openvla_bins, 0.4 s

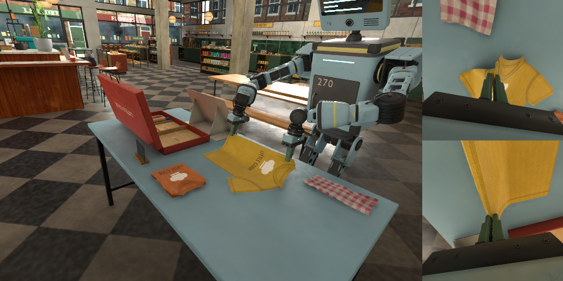R 126 -41 1290, -21 87 46, -76 16 -64, 3. L 363 85 1031, -10 93 36, -76 16 -63, 5. Base. Camera 588, 4 -91 -41

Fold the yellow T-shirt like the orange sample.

135 93 115 121 125 133 0 135 93 115 123 125 134 15 128 128 128
